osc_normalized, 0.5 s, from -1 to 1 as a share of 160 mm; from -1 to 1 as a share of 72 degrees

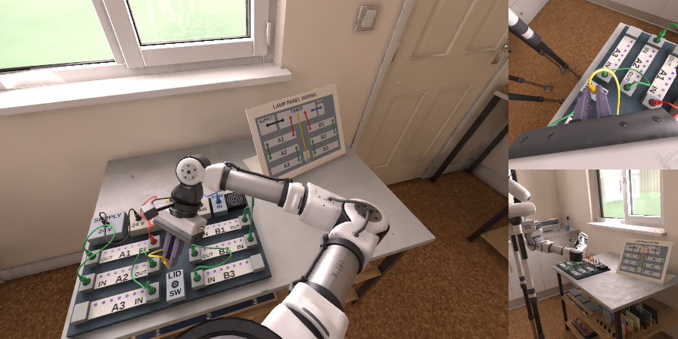R 540 99 129, -44 44 -78, 71 70 0, 11. Base. Camera 249 -23 654, 70 -20 -69, -28 -96 0

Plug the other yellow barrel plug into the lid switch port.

[-0.081, 0.031, -0.221, 0.000, 0.000, 0.000, 1.00, 0.000, 0.000, 0.000]
